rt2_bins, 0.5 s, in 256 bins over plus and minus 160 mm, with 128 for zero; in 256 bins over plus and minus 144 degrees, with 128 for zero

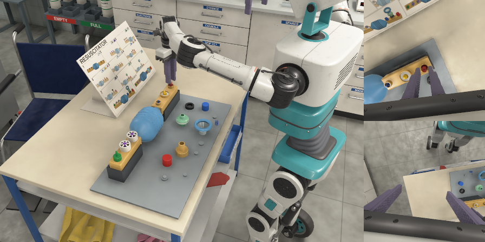R 406 -211 403, 0 0 -100, 0 100 0, 128. L 595 144 135, 0 0 -100, 1 -100 0, 23. Base. Camera -293 1119 984, 50 -59 -64, -77 -64 -1

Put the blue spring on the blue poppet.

0 128 128 128 128 128 128 0 44 128 119 128 128 89 200 128 128 128
